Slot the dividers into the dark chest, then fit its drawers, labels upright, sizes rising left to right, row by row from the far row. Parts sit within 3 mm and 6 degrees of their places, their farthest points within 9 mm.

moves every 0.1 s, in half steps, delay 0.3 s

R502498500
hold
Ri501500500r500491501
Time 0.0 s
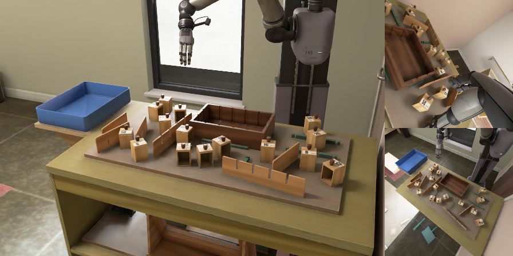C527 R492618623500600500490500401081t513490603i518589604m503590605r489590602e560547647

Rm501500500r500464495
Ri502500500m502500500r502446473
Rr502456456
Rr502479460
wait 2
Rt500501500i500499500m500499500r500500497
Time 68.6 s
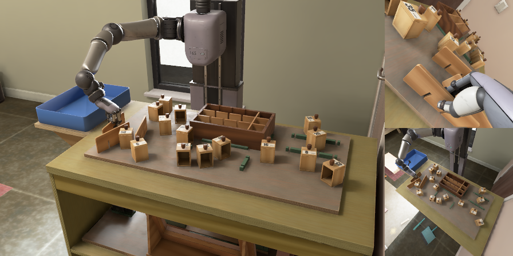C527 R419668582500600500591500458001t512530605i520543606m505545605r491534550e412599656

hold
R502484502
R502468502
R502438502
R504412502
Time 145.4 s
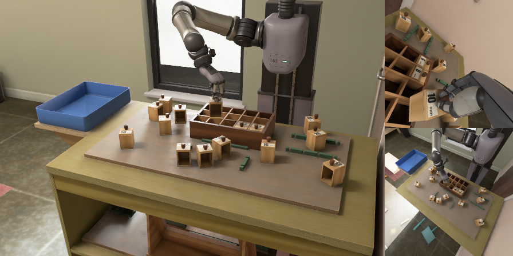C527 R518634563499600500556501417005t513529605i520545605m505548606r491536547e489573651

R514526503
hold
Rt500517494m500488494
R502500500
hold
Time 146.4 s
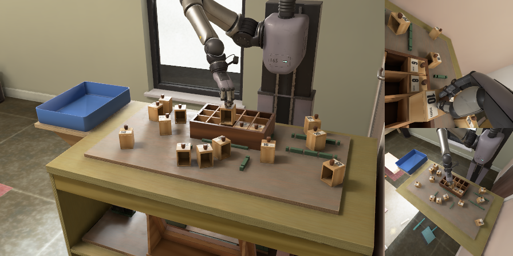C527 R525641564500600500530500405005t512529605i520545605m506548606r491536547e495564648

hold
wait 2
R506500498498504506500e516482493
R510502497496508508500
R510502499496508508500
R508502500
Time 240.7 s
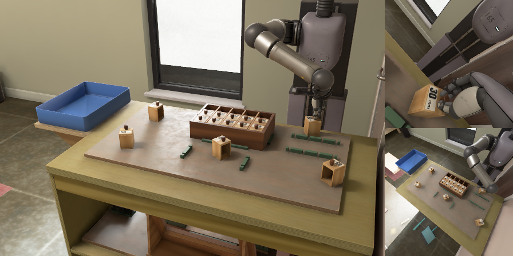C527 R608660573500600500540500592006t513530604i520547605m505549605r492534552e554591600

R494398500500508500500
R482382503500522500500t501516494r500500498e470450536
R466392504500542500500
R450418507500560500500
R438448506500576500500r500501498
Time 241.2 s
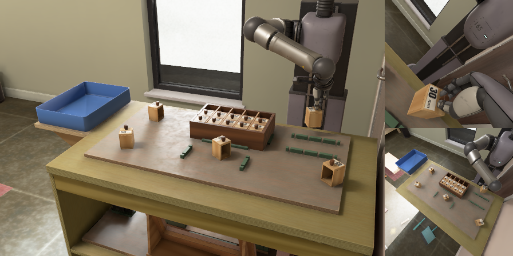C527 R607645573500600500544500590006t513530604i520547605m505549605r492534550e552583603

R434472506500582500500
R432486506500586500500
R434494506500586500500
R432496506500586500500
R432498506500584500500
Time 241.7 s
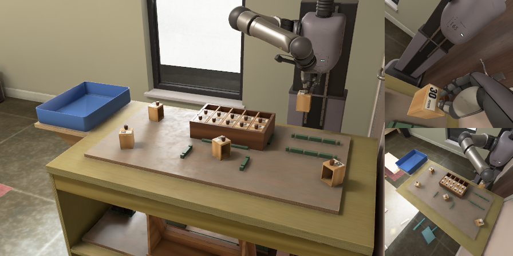C527 R595634574500600500581500558006t513530604i520547605m505549605r492535547e538578618

R432498506500584500500
R434500506500584500500
R434498506500584500500e465510596
R434498506500586500500e471514596
R432500506500586502500e477516591
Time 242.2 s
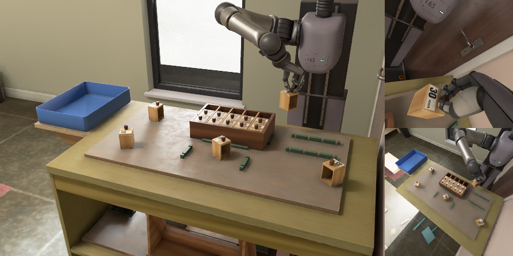C527 R581633575500600500600500502006t513530604i520547605m505549605r492535547e528577638

R432504506500586502500
R436512504500582502500
R442522503500574500500
R454530503500560500500
R470536502500540500500
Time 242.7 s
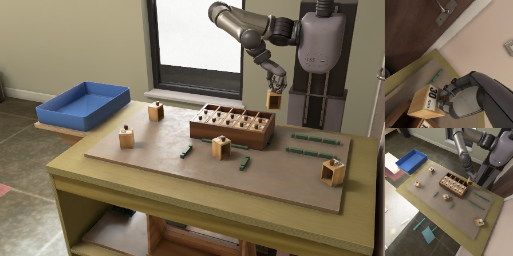C527 R566634577500600500584500446006t513530604i520547605m505549605r492535547e523580656

R484530501500522500500
R496520500
R500508500
hold
hold
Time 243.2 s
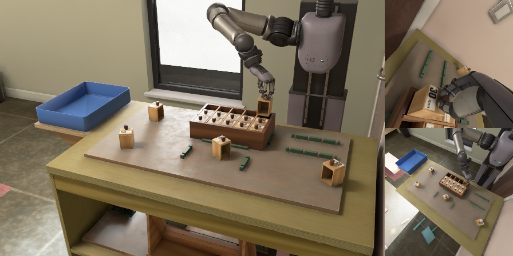C527 R560640577500600500565500424006t513530604i520547605m505549605r492535547e522583662

hold
R502500500498498498500
R502502500498496494500
hold
R502504500
R502506500
R502510500
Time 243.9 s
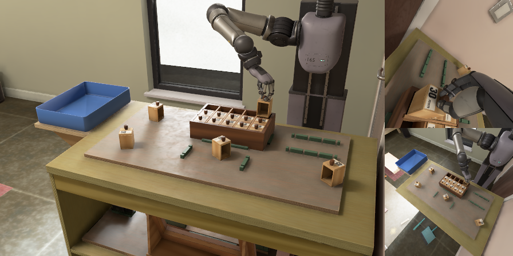C527 R560641577502600499566498425006t513530604i520547605m505549605r492535547e522584663

R502508500
hold
hold
hold
R502508500
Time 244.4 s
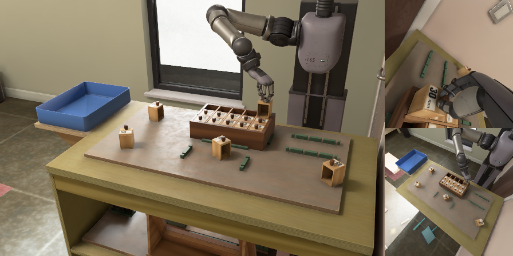C527 R560643577503600499566497425006t513530604i520547605m505549605r492535547e522584663

R502520500
R502536500
R502548500
R502556500
R502560500
R502552500
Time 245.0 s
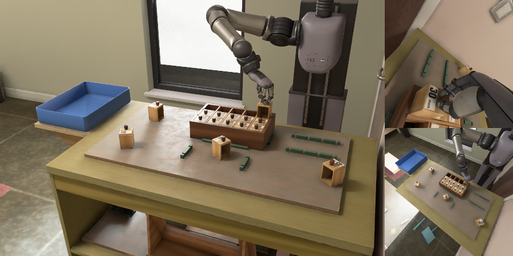C527 R560646577503600499566497425006t513530604i520547605m505549605r492535547e522585661

R502542502
R502524502t500515495i498492497r500501500
hold
R502502500
hold
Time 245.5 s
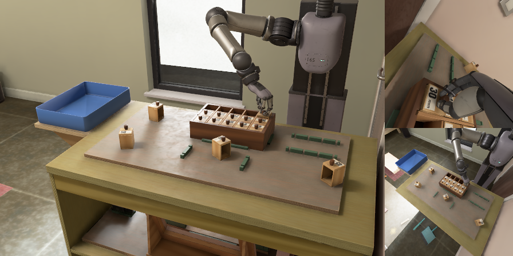C527 R560657577503600499566498425006t513530604i520547605m505549605r492535547e521587659

hold
R502500500t500508497i499496498m500495498
R502498500t500499500i500499500m500499500
Rt500498500i500502500m500501500
R502494500t500497500i500503500m500503500
R502482500t500497500i500504500m500504500
R498468502500502500500t500495500i500507500m500506500r500499502
R478452509500510500500t500496500r500499504
R451444517500520500500r500499504e498524566
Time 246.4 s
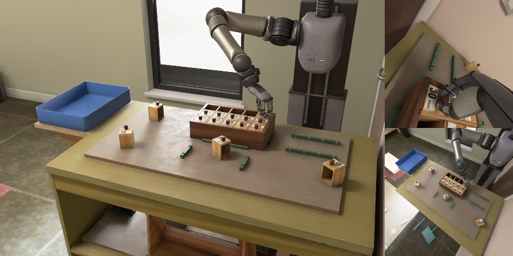C527 R560657577503600499566498425011t513527604i520550605m505551605r492536547e521587659

R418452529500532500500r500499505
R392468538500540500500r500499504
R376484543500546502500r500499504
R372494545500548502500
R370496545500548502500
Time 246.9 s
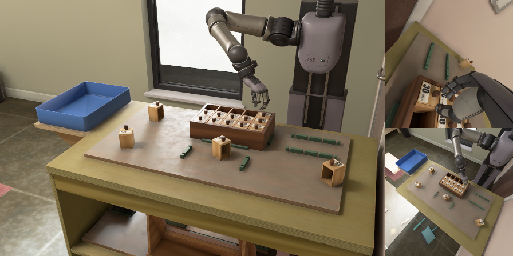C527 R551648580503600499557497418021t513523604i520556605m505556605r492534552e521592672

R370498545502548502500
R368498546502550502500
R368500546502550502500
R368500546502550502500
R367500548502550502500
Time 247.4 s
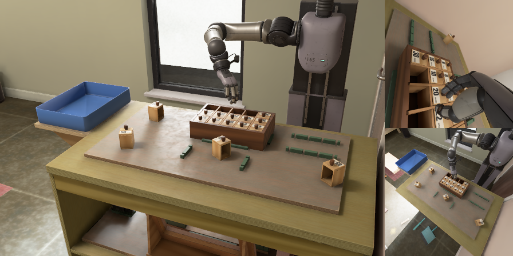C527 R525647589502600498528497404021t513522604i520556605m505556605r492534555e525611686

R369498548502550502500
R368498546502550502500
R368498546502548504500
R368498546502548504500
R368498546502548502500
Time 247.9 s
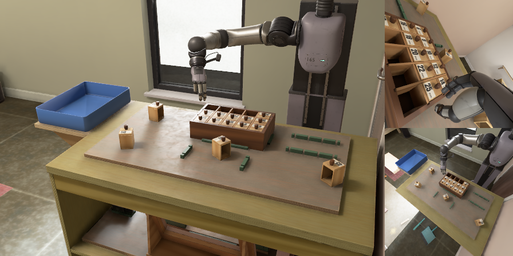C527 R498647599502600498493499400021t513522604i520556605m505556605r492534555e528616689

R370500545502548502500
R380506541502546502500
R394514536502540502500
R421520527500530502500
R449522517500520502500
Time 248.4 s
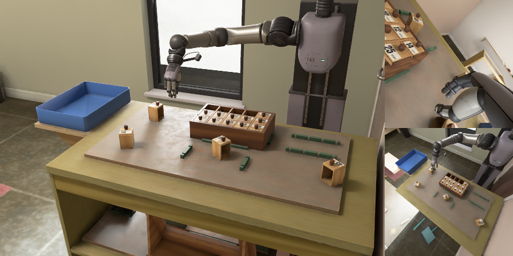C527 R471648609501600499460500408021t513522604i520556605m505556605r492534555e526611687

R474518509
hold
hold
hold
hold
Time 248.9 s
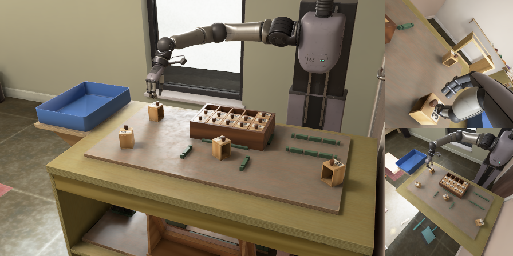C527 R458652614500600500445500417021t513522604i520556605m505556605r492534555e524607684

hold
hold
R504498498
hold
R504498498
R504498498
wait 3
R502506500
R504514500
R504528502
R504536502
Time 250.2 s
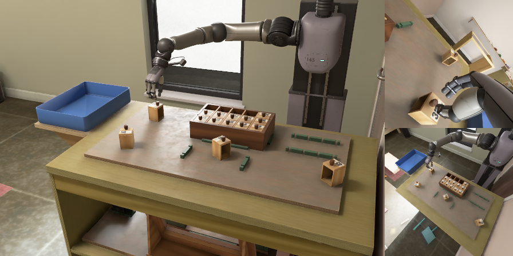C527 R458652613500600500445500417021t513522604i520556605m505556605r492534555e524607684

R504536502
R502530500t500504500i500496500m500495500
R502520500
Rt500504500i500495500m500495500
Rt500504500i500495500m500494500
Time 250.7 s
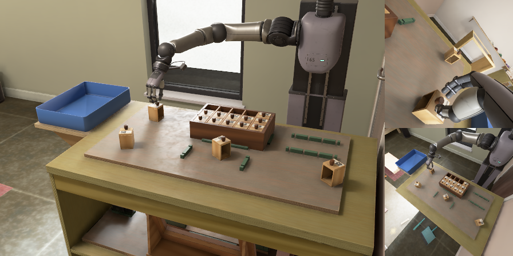C527 R458658614500600500445500417021t513522604i520556605m505556605r492534555e524607684

Rt500504500i500495500m500495500
Rt500504500i500495500m500495500
Rt500499500i500495500m500500499
Rt500504499i499498500m500497499
Rt501511496i499496498m500494497r500500498
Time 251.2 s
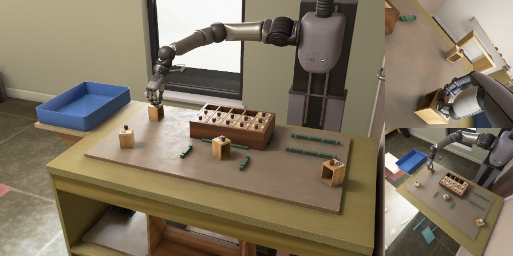C527 R458660614500600500445500417009t513527605i520549605m505549606r492534555e524607684

Rt502518494i498494497m499491496
Rt501516494m499493496r500500497
R502492500m499492497
R502478500t501516494i498493497r500500498
R502452498t501512497i499495498m500494498r500500498
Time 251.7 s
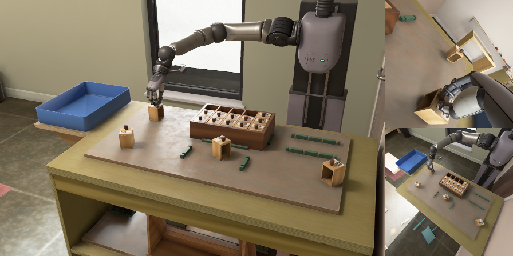C527 R458660614500600500445500417006t513529604i520547605m505548605r492534553e524607684

R504422498i499494498m500493497r500500498
R512394495500504500500r500500498
R526376493500510500500t501512496r500500498
R553384483500524500500
R586412471500540500500r500501498
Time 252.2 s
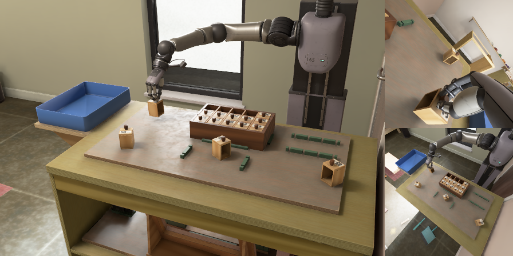C527 R458650613500600500445500417006t513529605i520547605m505548606r492534550e524607684

R616446461500554502500t501513495m500493496
R632472456500564502500t501514495i498493497m500492496
R639488452500568502500t501516494i498492497m500491496r500501499
R641496452498568500500t501517494m499491496
R643498450498568500500
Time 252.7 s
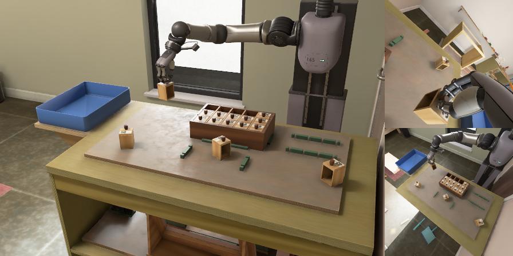C527 R475634608500600500425500434006t513529604i520547605m505548606r492535548e526610687

R643500450498568500500r499501499
R643500450498568500500
R643502452498568500500e490374390
R643502452498568500500e503370372
R644500454500568500500
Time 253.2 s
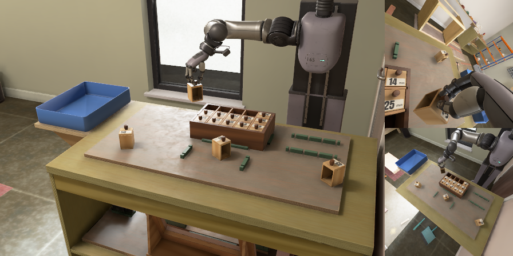C527 R503633598499600500403500476005t513529604i520547605m504548606r491536547e522598679

R641500452500568500500e543380343
R641500452500568500500e567384342
R630508455498562500500e582398355
R612520462498554500500e581426377
R583532473498540500500e569454406
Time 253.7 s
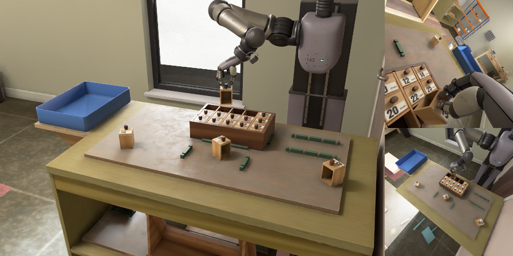C527 R532634588500600501402499522005t513529604i520547605m504548606r491536546e527573650

R551540485500526498500e546476435
R526534493
R512520497t499511496i499494497m500493496
R506508500
Ri499494498
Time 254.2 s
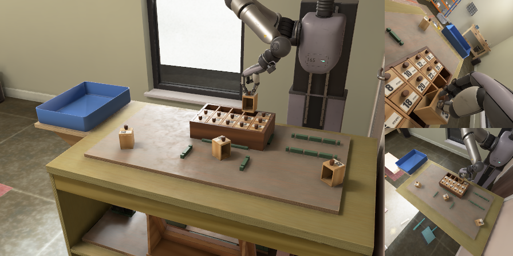C527 R548640582500600500412500548005t513529604i520547605m504548606r491536546e539563631

Ri499495498m500493497
hold
hold
hold
Rt501513495
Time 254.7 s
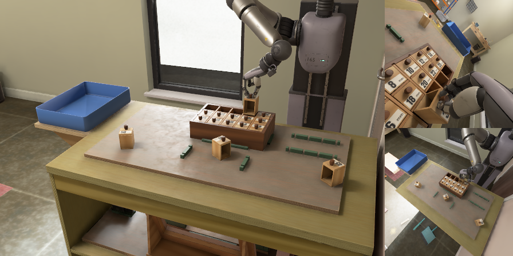C527 R548641582500600500412500548006t512529604i520547605m505548605r491536546e540563630

R500498500
Rt501514495i498494498m500492496
hold
hold
hold
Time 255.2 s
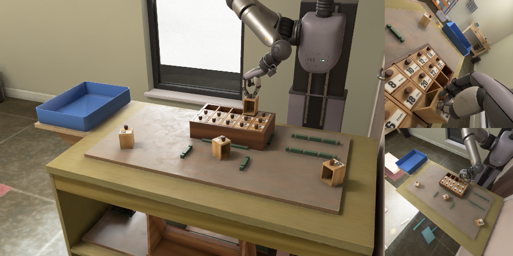C527 R548641582500600500412500548006t512529604i520547605m505548606r491536546e540563630

R504502500504500500500t501515495i499493497m500491496
R506504498508500500500
R506506498i499492497
R504504498t501516494
R504506500502500500500
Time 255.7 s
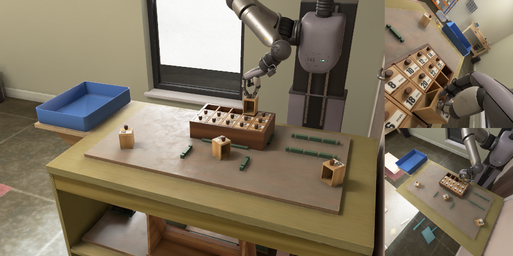C527 R548641582501600502412500548006t512529604i520547605m506548606r491536546e540563629

R502510502t501517494m499490495
hold
hold
hold
R500504500
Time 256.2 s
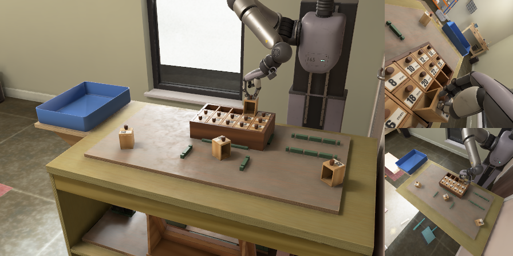C527 R548642582500600504412499548005t512529604i521546604m506548605r491536546e541563628

R500500500
R500496500
R500492500t503518493i498495498
hold
hold
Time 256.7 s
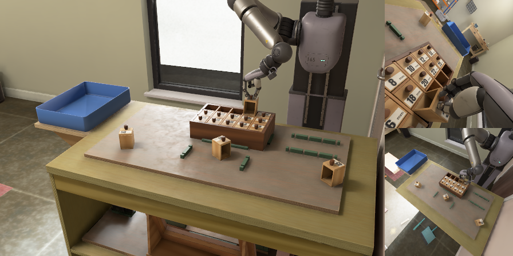C527 R548642582501600504412499548005t512528604i521546605m506547605r491536546e541563628

hold
hold
Rt501517494i498492497
hold
R504498500502498500500
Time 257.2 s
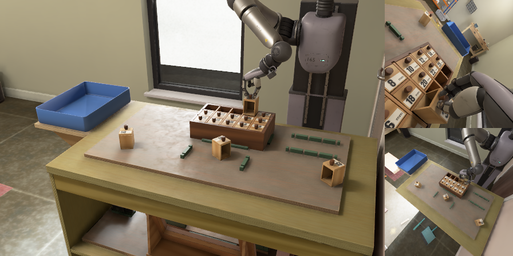C527 R548641582501600504412499548006t513529604i520547605m506548605r491536546e541563628

R504500500504496498500
R504500500504494498500
R504502500
R502504500
R502508500
R502510500
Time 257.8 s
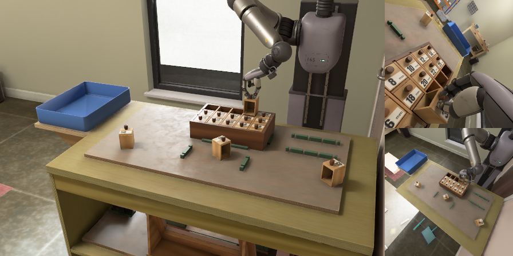C527 R548641582502600506411499546006t513529604i520547605m506547605r491536546e541563628

hold
hold
hold
hold
R502508502
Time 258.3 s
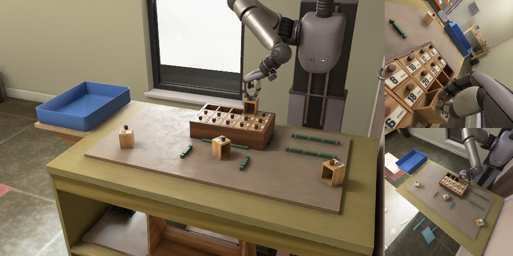C527 R548643582502600506411499545006t513529604i520547605m506547605r491536546e541564627

R502518502498500500500e494514496
R502534502
R502546500
R502556500
R502560500
R502552500
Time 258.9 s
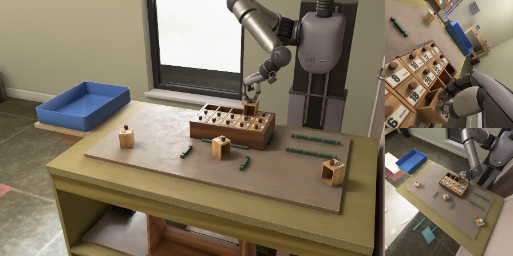C527 R548648582502600505411499546006t513529604i520547605m506547605r491536546e540566626

R502540502e495522484
R502524500
hold
hold
hold
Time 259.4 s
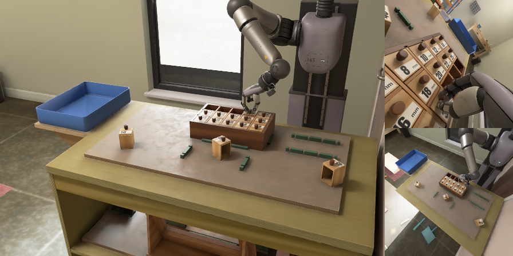C527 R548658582502600505411499546006t513529604i520547605m506547605r491536546e540570622

R502500500t500513495i499495498m499493496
R502498500t500504499i500498500m500497499
Rt500499500i500501500m500501500
R504494500t500498500i500502500m500502500
R504480500t500497500i500503500m500503500
R500464496500498500500t500496500i500504500m500504500
R487448477498486500500t500495500i500507500m500508500r500499504
R471442452498472500500t500497500m500505500r501497505
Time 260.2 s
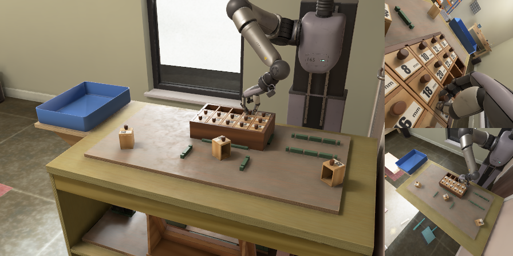C527 R548657582502600505411499546011t513527604i520550605m505550606r491536546e540570622

R453454419498452500500r501498506e500494508
R438470393498440500500r501499505e498508496
R429486380496430500500r500500504e495520488
R425494374496426500500e493524486
R425498374494424500500e493530482
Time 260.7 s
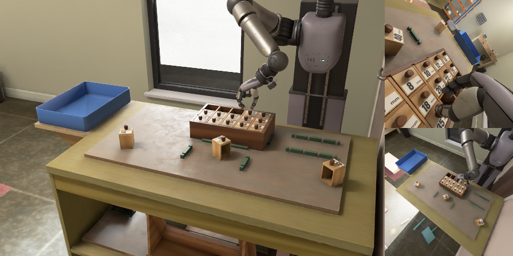C527 R542648571501600504403500526021t513523604i520556605m505556606r492534553e540568624

R425500376494426500500e491538480
R431506384494432500500e493542476
R440514397496440500500e495546476
R456522424496454500500
R471526452496470500500
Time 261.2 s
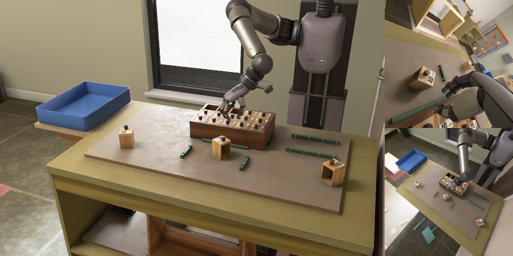C527 R526648546501600502403501476021t513522604i520556605m505556606r492534555e539574621

R487520475496484500500
hold
R502504496
hold
hold
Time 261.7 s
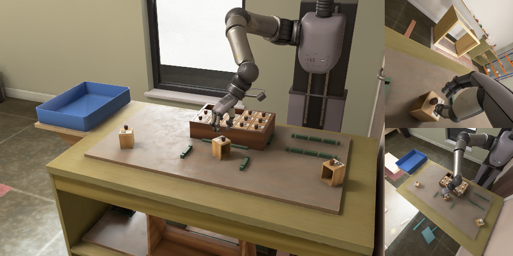C527 R519652536500600500410500456021t513523604i520556605m505556606r492534555e538580617

hold
R502504502
R502512502
R502526502
R502534502
R502534502
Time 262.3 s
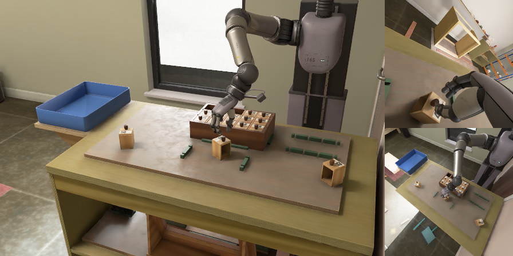C527 R519653536500600500410500455021t513523604i520556605m505556606r492534555e538580617

R502528502500500502500t500504500i500496500m500495499
R504518502t500505500i500495500m500494499
R504508500i500495500m500494500
R504502500t500504500i500495500m500495500
Rt500504500i500495500m500495500
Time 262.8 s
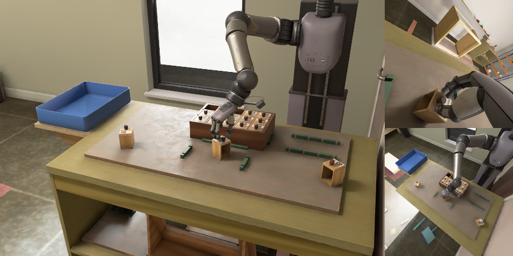C527 R519659536500600500410500456018t513524604i520555605m505554605r492534555e539583615

Rt500505500i500495500m500495500
Rt500499500i499494500m500500499
Rt500505498i499498499m500497498
Rt501512496i498495498m500495497r500500498
Rt502519493i498493496m499492496
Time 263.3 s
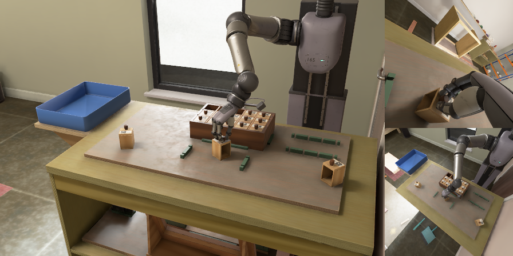C527 R519659536500600500410499455008t513527605i521548606m505548606r492534555e539583615

Rt502519493m499492496r500500497
R502494502i498492496m499491496
R502480502t502517494r500500498
R500456500r500500498
R502426500e497472518
R504400506500504500500r500500498e497460524
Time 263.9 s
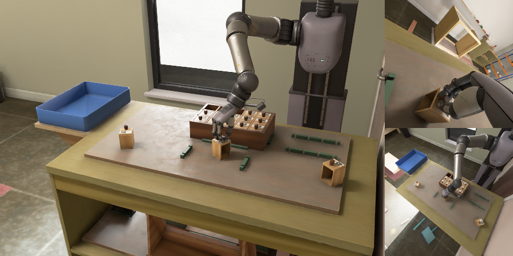C527 R520659536500600500410500455006t512529604i520548605m505548605r492534552e539583615

R509380518500510500500e498450532
R517384545502524500500r500501498
R527408579502544500500
R536440608500560500500
R541468628500572502500r500501499e495454552
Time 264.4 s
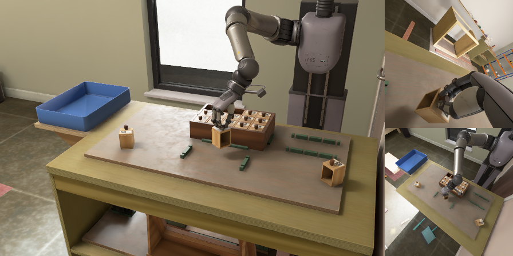C527 R520643537500600499409500458006t513529604i519548605m505548605r492534549e538574621

R542486636500578502500
R544496640502580502500
R544500638502580500500
R544502636502578500500e491484547
R539510624500570502500e486494543
